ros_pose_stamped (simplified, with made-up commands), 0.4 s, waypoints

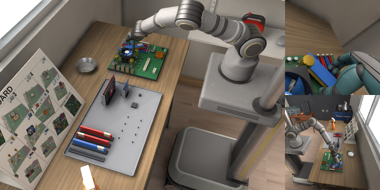R 574 -134 34, 3 -4 -100, 57 -82 5, 40, tips 13 13 105, 20 66 106, 6 66 105. Base. Camera 205 906 926, 18 -63 -76, -95 -31 3
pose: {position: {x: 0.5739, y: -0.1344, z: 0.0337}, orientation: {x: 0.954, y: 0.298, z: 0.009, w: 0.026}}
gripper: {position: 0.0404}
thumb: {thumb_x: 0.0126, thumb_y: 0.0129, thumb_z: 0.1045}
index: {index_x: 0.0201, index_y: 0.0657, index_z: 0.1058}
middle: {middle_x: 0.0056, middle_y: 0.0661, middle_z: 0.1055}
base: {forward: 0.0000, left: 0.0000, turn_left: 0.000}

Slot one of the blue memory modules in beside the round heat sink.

pose: {position: {x: 0.5743, y: -0.1342, z: 0.0346}, orientation: {x: 0.955, y: 0.294, z: 0.005, w: 0.024}}
gripper: {position: 0.0147}
thumb: {thumb_x: 0.0126, thumb_y: 0.0206, thumb_z: 0.1046}
index: {index_x: 0.0201, index_y: 0.0545, index_z: 0.1058}
middle: {middle_x: 0.0056, middle_y: 0.0576, middle_z: 0.1055}
base: {forward: 0.0001, left: 0.0000, turn_left: 0.000}
